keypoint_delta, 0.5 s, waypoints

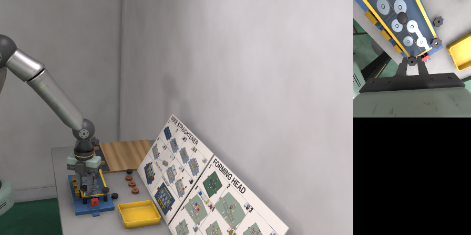R -285 731 1240, 0 100 0, 99 0 -17, 26. Base. Camera 807, 2 33 94, 100 -7 0

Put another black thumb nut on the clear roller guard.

R500505499514499498487499503 B500500500
